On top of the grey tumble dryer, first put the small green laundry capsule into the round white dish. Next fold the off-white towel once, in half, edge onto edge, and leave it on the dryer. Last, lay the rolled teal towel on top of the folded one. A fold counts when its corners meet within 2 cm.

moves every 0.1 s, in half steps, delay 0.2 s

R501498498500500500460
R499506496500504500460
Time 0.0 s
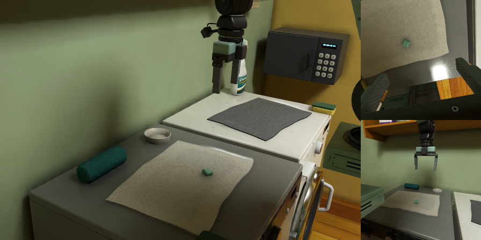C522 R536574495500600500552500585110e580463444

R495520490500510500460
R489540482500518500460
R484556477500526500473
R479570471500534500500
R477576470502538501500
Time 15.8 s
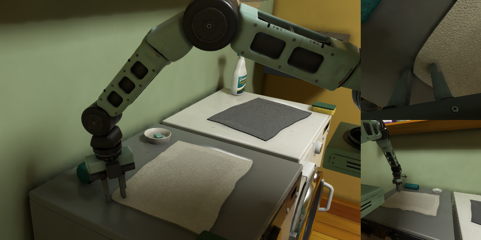C522 R465638448511599505591488540029e516520426

R504504501500500500493
R510502503
R515502505502500501493
R521502508
R517502505500500500497
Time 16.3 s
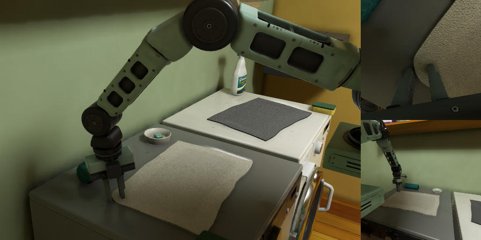C522 R466638449511599505591488541015e517519426

R513502504
hold
hold
R502502499501500498495
hold
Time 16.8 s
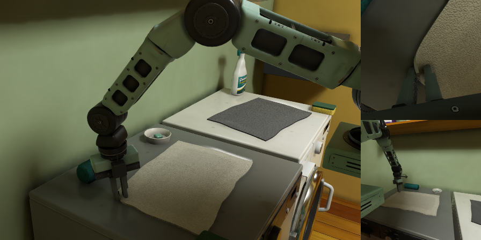C522 R468638450511599505591488541012e517517427

R502504499500500500497
hold
hold
hold
R502504499500500500497
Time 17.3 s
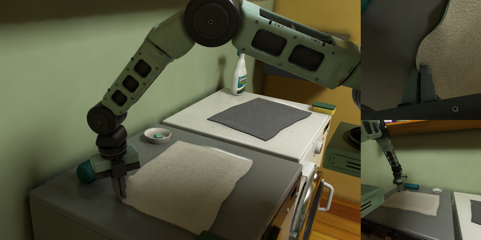C522 R468638450511599505591488541002e517518427

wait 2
R502482507499500502500
R502460515497500503500
R504432530494500505500
R507418542492500506500
R511414555492500506500
R514418565492500506500
R519428570492500506500
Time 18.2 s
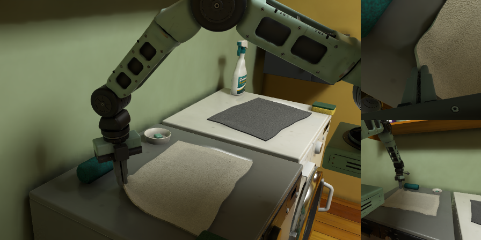C522 R469623458507600501591493541002e523507434

R522436575492500506500
R528446581492500506500
R531454584492496506500
R533464580493484508500
R531474572493472508500
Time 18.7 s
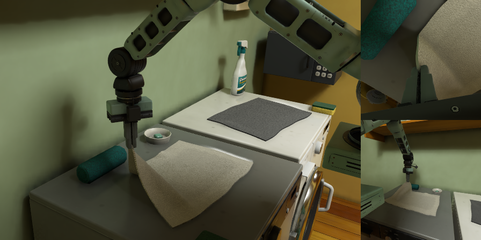C522 R474609475503600494591500541002e533498448

R528482560496464507500
R525488551496460507500
R522492544496460507500
R524494545496460507500
R525498543498460508500
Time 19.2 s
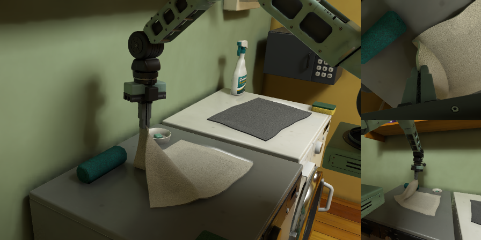C522 R480604492499599490577508564002e540497460

R527500543497460510500
R526502545497460510500
R525504543497462510500
R526506541500462508500
R528510540500460508500
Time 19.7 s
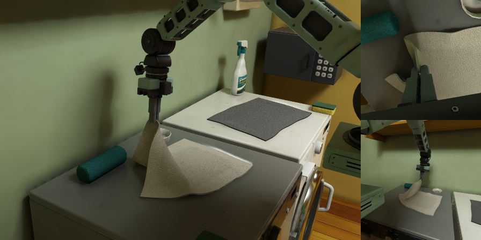C522 R487605504496599485548515587002e547499471

R527512541499460510500
R527514541497460510500
R529514538499462510500
R527518535499462510500
R527520535501462511500
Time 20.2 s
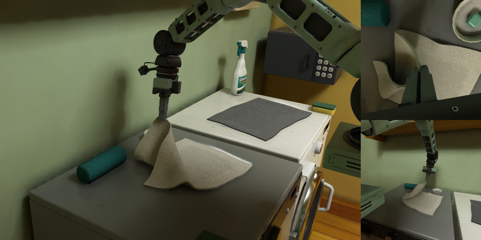C522 R493608514494598482518519597002e553503481

R527526535499462510500
R526526533499462510500
R524528530499462512500
R523528528500464513500
R522528523501466511500
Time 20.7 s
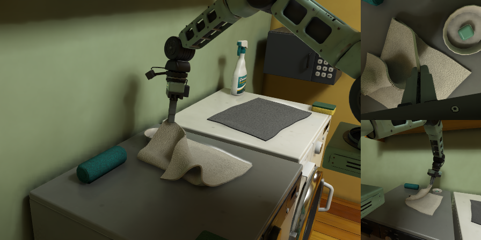C522 R500615524491597479481519596002e559510490

R518522518502472509500
R511516512500482506500
R505506506501490502500
R502502501
hold
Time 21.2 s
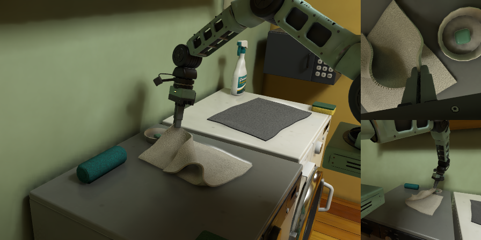C522 R503620528489597477462517591002e563516495

hold
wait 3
R499496496
hold
hold
hold
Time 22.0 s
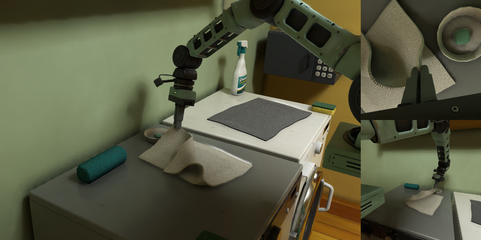C522 R503620528490597477461517590002e563516495

R510500507499506502500
R520504518499514502500
R532508532499522502500
R535512537502526501500
R537518538502524501500
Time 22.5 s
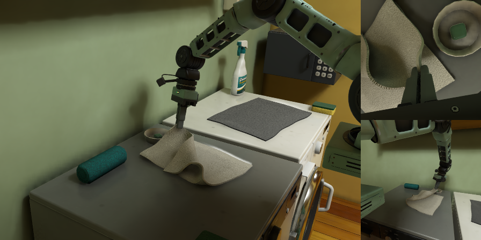C522 R506621532487597478468517593002e565516496

R533524530502518501500
R523530521500510500500
R516532515
R508522507
hold
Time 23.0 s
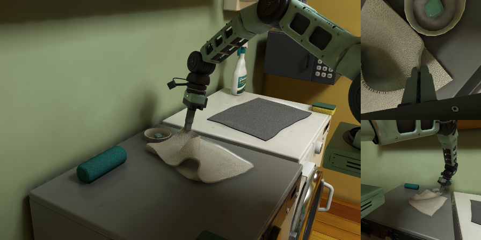C522 R513629539484597480481517597002e569521500

hold
hold
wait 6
R506498502500508500500
R510498507500514500500
R519498514500522500500
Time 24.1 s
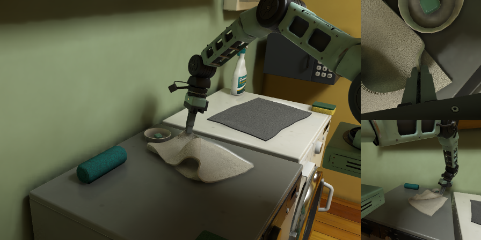C522 R514629540484597480484517597002e569522500

R522498517500524500500
R521498514498522499500
R514500508498516499500
hold
hold
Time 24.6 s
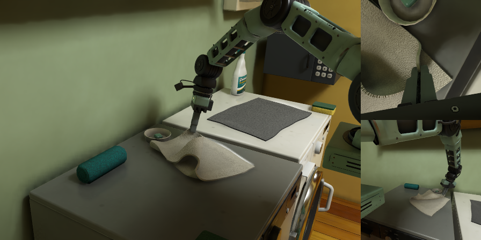C522 R517630544481596482499518598002e572521501

hold
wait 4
R496478493499502502500
R487456488498504506500
R478430481497506510500
R473418478494506513500
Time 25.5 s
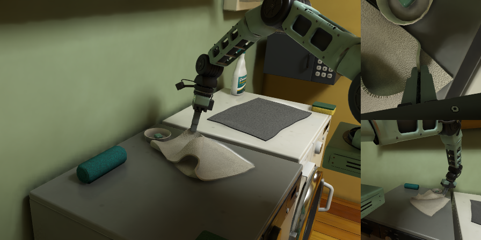C522 R517626543479596482500518598002e573518501

R473412478492504514500
R473412479492502514500
R475414480494498515500
R478416481494496513500
R484430485495496511500
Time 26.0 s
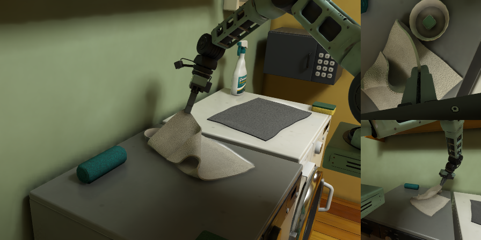C522 R510606538468592478500524597002e578507497

R487450488495498509500
R494472492
R497488495
hold
hold
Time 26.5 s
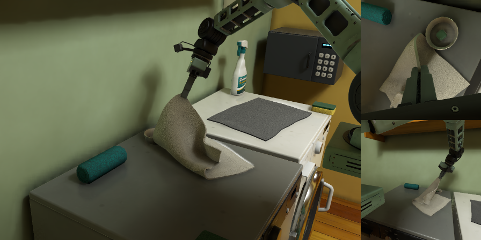C522 R507596536463589474497527596002e580503496

hold
hold
hold
hold
hold
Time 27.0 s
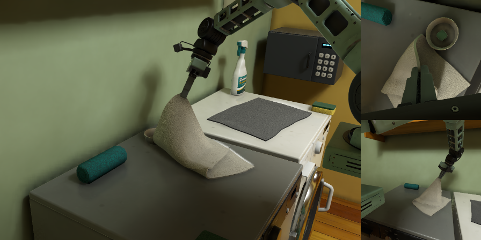C522 R507596536463589474497527596002e580503496

hold
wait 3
R517512505501502496500
R533528514502502492500
R546546522505504489500
R551556525506506485500
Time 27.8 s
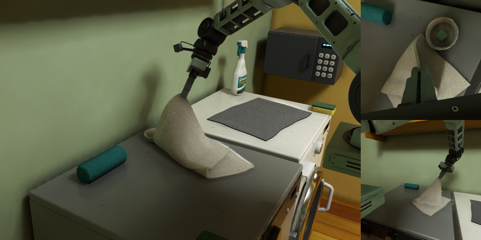C522 R509597537464590475498526596002e580504496

R549564525508506486500
R546566522508506486500
R537558517508504488500
R526542512505504491500
R515522506
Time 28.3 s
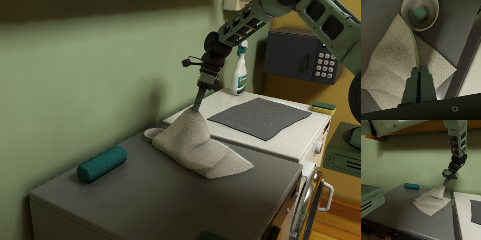C522 R521614544474595482505520598002e579509499

hold
R501496498
hold
hold
hold
hold
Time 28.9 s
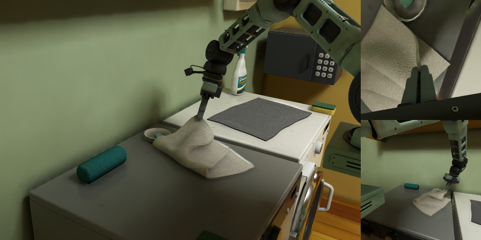C522 R522617545476596483506519598002e579511500

R507518504501504496500
R515540513502506494500
R518560516502506494500
R519564514503506497500
R514560508
R508548507502502499528
R504526501
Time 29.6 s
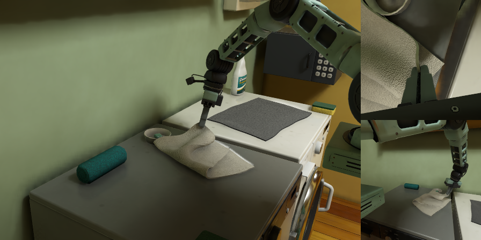C522 R526630548479596485511518598002e577520503

R501508498
hold
hold
hold
hold
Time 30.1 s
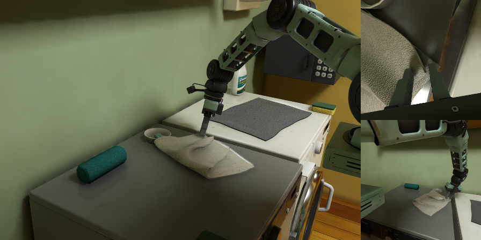C522 R526634549479597485512517598030e577523504

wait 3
R501474498
R503450497
R508422486500502500500
R516416475498506499500
R519432472499518496500
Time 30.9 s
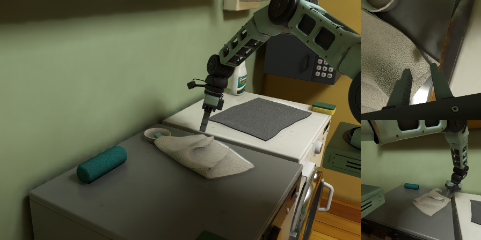C522 R527627548479597485512517598030e578516502

R518464474498532493500
R516488473498540491500
R519494472498542491515
R522494467498542491500
R527498464498540491500
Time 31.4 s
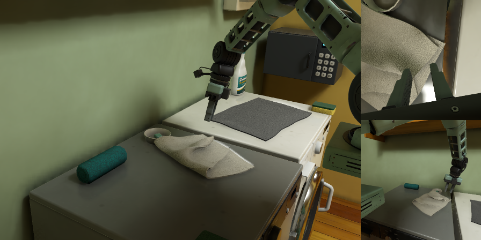C522 R531618542481598490537517591030e578503495

R528498460498542491500
R528500460498542491500
R526498460497542491500
R528500460497540491500
R526498462498540491500
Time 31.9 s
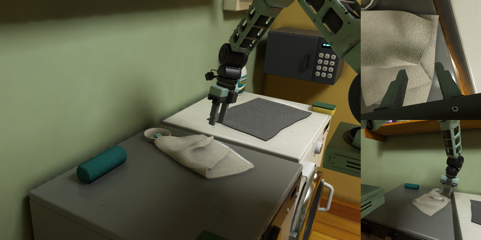C522 R538618532486599494571514569045e575495488

R526500462498540491500
R525498464498538491500
R522500469498534493500
R517498476500524494500
R509498484501514496500
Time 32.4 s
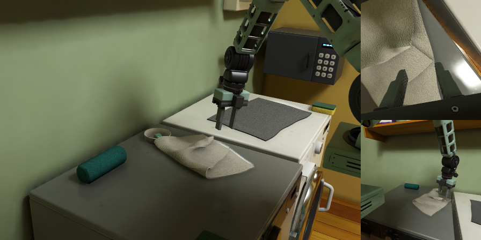C522 R544618524491600496590510543045e571490482

R505498491501506498500
hold
hold
hold
R501516498
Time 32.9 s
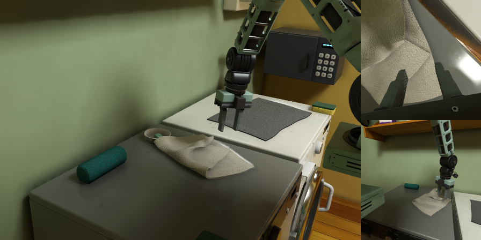C522 R545618523492600497592508539045e570489481

R501536496
R501554496
R499558498
R499552498
R501540496
R501532496
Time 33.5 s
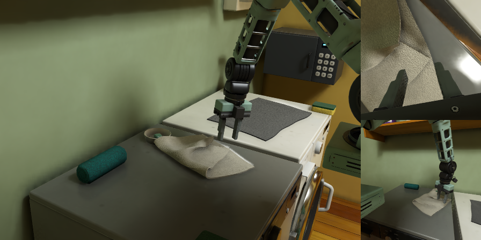C522 R545630523492600497592508539045e568498487

R501528498
R501516498
R501504498
hold
R501498498500500500493
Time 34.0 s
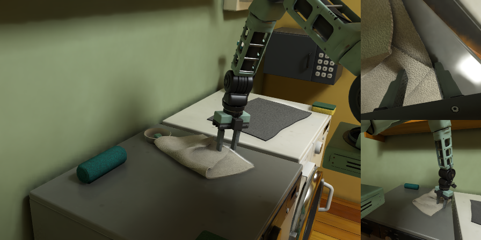C522 R545636523492600497592508539045e567502489

hold
hold
R501498496500500500493
hold
R501498498500500500496
hold
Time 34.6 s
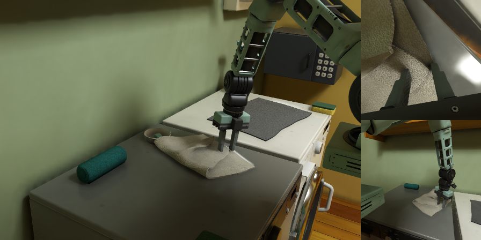C522 R545636523492600497592509539034e567502489

hold
R501498498500500500493
R495498494
R490498493500500500493
R484498491
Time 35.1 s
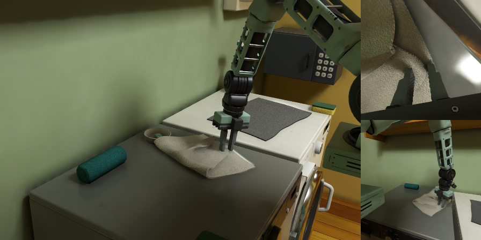C522 R545636523492600496592509539023e567502489

R484498491500500500497
R490498493
hold
hold
R501498498502500501495
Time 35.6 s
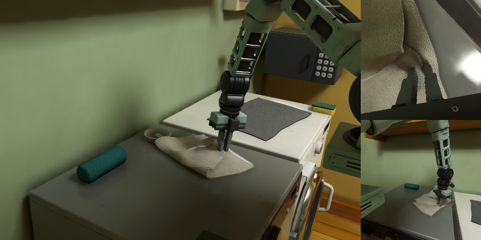C522 R542636522492600496592509539013e565502488

hold
R501498498500500500497
hold
hold
hold
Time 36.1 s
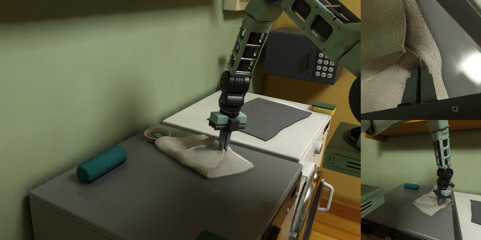C522 R542636522492600497592509539003e565502488

R501498498500500500497
hold
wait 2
R500484487503504497500
R500466477504510495500
R500448465505514491500
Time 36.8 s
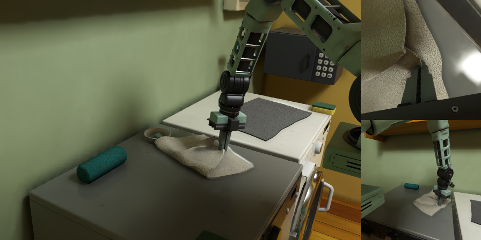C522 R542636522492600496592508539003e564501487

R502444457503516488500
R502450451501522490500
R504458451498528493500
R506466450495534496500
R508472446494534498500
